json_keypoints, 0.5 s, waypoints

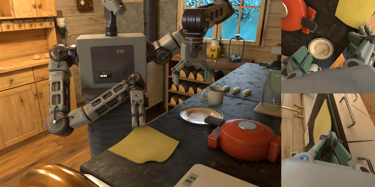R 426 90 932, 86 -6 -51, -51 4 -86, 3. L 457 296 1106, 0 0 -100, 0 -100 0, 112. Camera 1309 7 1383, -94 10 -34, 12 99 -3
{"right": {"points": [322.4, 97.6, 992.8, 431.4, 89.6, 941.9, 419.7, 90.6, 922.0]}, "left": {"points": [457.3, 295.8, 1225.9, 457.1, 229.6, 1106.0, 457.1, 361.6, 1105.8]}}

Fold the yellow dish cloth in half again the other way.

{"right": {"points": [285.1, 102.7, 982.7, 396.9, 94.0, 938.9, 388.1, 94.8, 920.9]}, "left": {"points": [457.6, 295.6, 1226.0, 457.5, 229.5, 1106.1, 457.5, 361.5, 1106.0]}}
